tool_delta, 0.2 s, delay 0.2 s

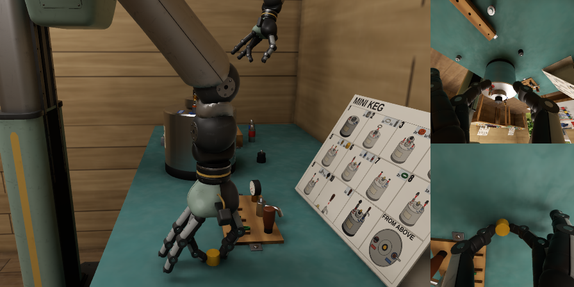R -3 367 550, 0 100 0, -96 0 -28, 20, tips 0 -19 145, 23 87 140, 0 18 146, -23 89 140. L 157 43 1298, -26 91 -32, 76 0 -65, 38, tips 0 29 145, 23 -102 129, 0 -27 147, -23 -103 129. Base. Camera 388, 0 28 96, 100 0 0

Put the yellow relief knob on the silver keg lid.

R500500479500500500485t500515494i500492505m500478491r500495503 L500500500500500500501t500500500i500500500m500500500r500500501 B500500500
